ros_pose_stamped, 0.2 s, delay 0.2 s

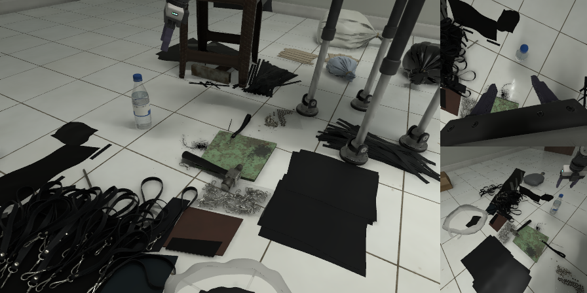R 744 -127 351, 32 -9 -94, -12 -99 5, 72. Camera 844 821 651, -24 -76 -60, -96 27 4
pose: {position: {x: 0.7444, y: -0.1274, z: 0.3507}, orientation: {x: 0.984, y: -0.055, z: 0.166, w: 0.034}}
gripper: {position: 0.0720}

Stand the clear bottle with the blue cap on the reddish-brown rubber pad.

pose: {position: {x: 0.8025, y: -0.1874, z: 0.3602}, orientation: {x: 0.971, y: -0.151, z: 0.183, w: 0.034}}
